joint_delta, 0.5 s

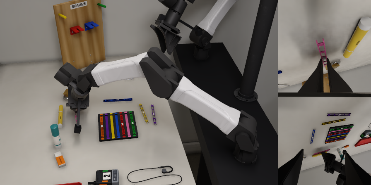R joints 25 -41 140 42 80 25, 238 -162 972, 49 43 -76, -17 90 40, 75. L joints 25 65 49 32 62 -51, 600 -10 813, 25 -64 -72, 97 16 19, 8. Camera 416 927 1578, -5 -80 -59, -100 6 0

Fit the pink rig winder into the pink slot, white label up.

L505248925257489493495
